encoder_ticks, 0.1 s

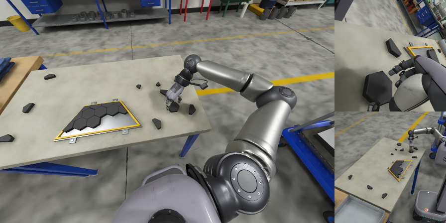R joints 96 69 85 107 -52 -78 -74, 403 -169 26, 0 0 -100, -30 95 0, 40, tips 13 3 104, 13 76 106, 5 37 62, -8 34 55. Torso joints 676. Base. Head -21 58. Camera 115 -27 475, 50 -19 -85, -36 -93 0
3142,2839,3017,3263,1453,1155,1208,40,13,3,104,13,76,106,5,37,62,-8,34,55,676,0,0,2048,1811,2707

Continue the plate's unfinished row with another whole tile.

3132,2841,3008,3267,1445,1172,1203,35,13,8,104,13,72,106,6,37,62,-8,33,54,676,0,0,2048,1812,2706
